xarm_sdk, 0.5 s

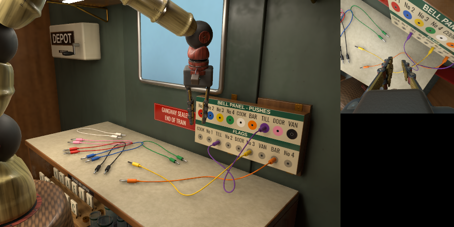R 631 39 244, 13 17 -98, 81 -58 1, 28. Base. Camera 156 -710 486, 43 87 -25, 90 -44 1
arm.set_servo_cartesian([631.2, 38.9, 243.9, 179.5, -12.2, 54.5])
arm.set_gripper_position(178)
base.move(0.0, 0.0, 0.0)

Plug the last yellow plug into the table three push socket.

arm.set_servo_cartesian([555.7, 131.7, 193.8, 179.7, -11.9, 86.0])
base.move(0.1, 0.0, 0.0)
